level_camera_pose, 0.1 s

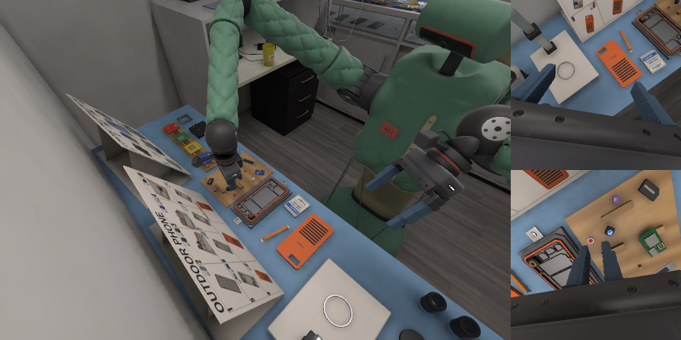R -104 602 466, 0 100 0, -45 0 89, 18. L 251 416 263, -65 73 -19, 6 29 95, 110. Base. Camera 1483, -3 75 66, 100 4 0
R474651366500600500455500589018 L563604316435573481506529595110 B500500500

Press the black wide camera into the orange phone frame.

R472652369500600500471500596018 L563604316435573481506530595110
